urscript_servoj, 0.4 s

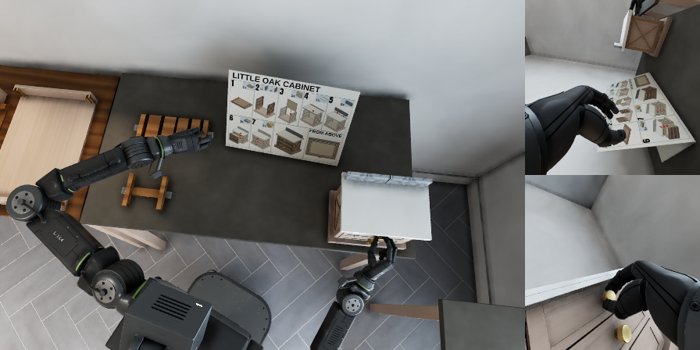R joints -8 23 11 118 129 9 -45, 532 -338 1050, 91 41 0, 34 -76 56, 13, tips 11 28 103, 19 52 104, 7 54 105, -8 35 48, -18 34 44. L joints 118 85 -112 124 85 -25 -30, 519 269 1121, 71 0 -71, -36 86 -35, 28, tips 13 -19 104, 20 -59 105, 5 -60 106, -8 -34 55, -18 -33 50. Torso joints 721. Base. Camera 212 -110 2087, 29 16 -94, 50 -87 1
servoj([-0.1346, 0.4086, 0.1973, 2.0565, 2.2587, 0.1647, -0.7781]) # right
rq_move(215) # right
set_thumb([0.011, 0.028, 0.103]) # right
set_index([0.019, 0.052, 0.104]) # right
set_middle([0.007, 0.054, 0.105]) # right
set_ring([-0.008, 0.035, 0.048]) # right
set_little([-0.018, 0.034, 0.044]) # right
servoj([2.0673, 1.4919, -1.9521, 2.1597, 1.4907, -0.4410, -0.5263]) # left
rq_move(167) # left
set_thumb([0.013, -0.019, 0.104]) # left
set_index([0.020, -0.059, 0.105]) # left
set_middle([0.005, -0.060, 0.106]) # left
set_ring([-0.008, -0.034, 0.055]) # left
set_little([-0.018, -0.033, 0.050]) # left
set_torso([0.721])
set_base([0.000, 0.000, 0.0000])

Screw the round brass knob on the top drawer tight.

servoj([-0.1335, 0.4212, 0.1827, 2.0575, 2.2760, 0.1942, -0.7661]) # right
rq_move(255) # right
set_thumb([0.016, 0.059, 0.087]) # right
set_index([0.017, 0.037, 0.098]) # right
set_middle([0.004, 0.036, 0.096]) # right
set_ring([-0.009, 0.036, 0.047]) # right
set_little([-0.018, 0.034, 0.043]) # right
servoj([2.0665, 1.4880, -1.9527, 2.1567, 1.4891, -0.4400, -0.5240]) # left
set_thumb([0.013, -0.018, 0.104]) # left
set_middle([0.005, -0.061, 0.106]) # left
set_ring([-0.008, -0.035, 0.055]) # left
set_little([-0.018, -0.033, 0.049]) # left
set_base([0.000, 0.000, 0.0003])
